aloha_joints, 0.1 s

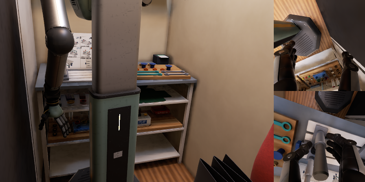R joints 80 35 -114 112 -65 -19 64, 403 -160 918, 1 -1 -100, -19 98 -1, 40, tips 0 -29 145, 23 28 146, 0 28 147, -23 27 146. L joints -49 1 0 98 0 -48 -131, 74 251 671, 0 2 -100, 66 75 1, 126, tips 0 76 145, 23 -74 147, 0 -74 147, -23 -74 147. Torso joints 900. Base. Camera -1014 407 1301, 81 -47 -35, -48 -87 6
[-0.862, 0.024, 0.005, 1.706, 0.004, -0.846, -2.284, 1.00, 0.000, 0.076, 0.145, 0.023, -0.074, 0.147, 0.000, -0.074, 0.147, -0.023, -0.074, 0.147, 1.390, 0.609, -1.987, 1.950, -1.139, -0.334, 1.109, 0.32, 0.000, -0.029, 0.145, 0.023, 0.028, 0.146, 0.000, 0.028, 0.147, -0.023, 0.027, 0.146, 0.900, 0.000, 0.000, 0.000]

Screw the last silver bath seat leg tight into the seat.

[-0.862, 0.025, 0.005, 1.706, 0.004, -0.847, -2.284, 1.00, 0.000, 0.076, 0.145, 0.023, -0.074, 0.147, 0.000, -0.074, 0.147, -0.023, -0.074, 0.147, 1.425, 0.589, -2.031, 1.947, -1.112, -0.314, 0.626, 0.32, 0.000, -0.029, 0.144, 0.023, 0.028, 0.147, 0.000, 0.029, 0.147, -0.023, 0.028, 0.146, 0.900, 0.000, 0.000, 0.000]
